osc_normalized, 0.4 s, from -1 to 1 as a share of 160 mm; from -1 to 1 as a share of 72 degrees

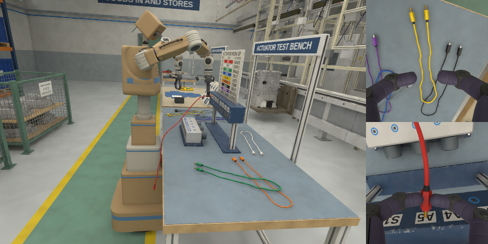R 452 -153 286, 8 -2 -100, 20 98 -1, 7, tips 0 -12 131, 0 11 130. L 293 364 239, 0 0 -100, -31 95 0, 25, tips 0 21 130, 0 -21 130. Base. Camera 93 -1502 550, 13 94 -32, 99 -12 5

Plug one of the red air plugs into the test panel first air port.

[0.000, -0.002, 0.000, 0.000, 0.000, 0.000, 1.00, 0.000, 0.000, 0.000, 0.000, 0.000, 0.000, 0.000, -0.001, 0.001, 0.000, 0.000, 0.000, 0.60, 0.000, 0.000, 0.000, 0.000, 0.000, 0.000, 0.026, 0.560, 0.101]
